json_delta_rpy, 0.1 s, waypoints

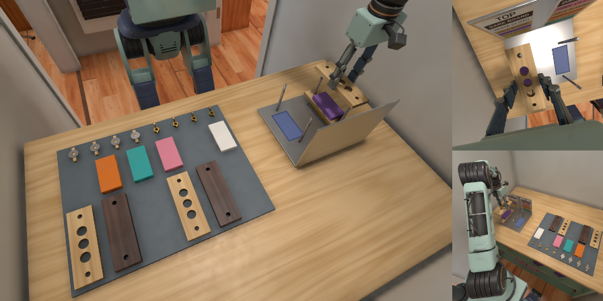R 522 365 155, 0 0 -100, -1 -100 0, 55. Base. Camera 862 -169 605, -47 26 -84, 41 91 5

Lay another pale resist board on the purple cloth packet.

{"arm": {"position": {"x": 0.0, "y": -0.7, "z": -10.7}, "rotation": {"roll": 0.1, "pitch": 0.2, "yaw": 0.3}, "grip": 0.32}, "base": {"forward": 0.6, "left": 0.8, "turn_left": 0.0}}
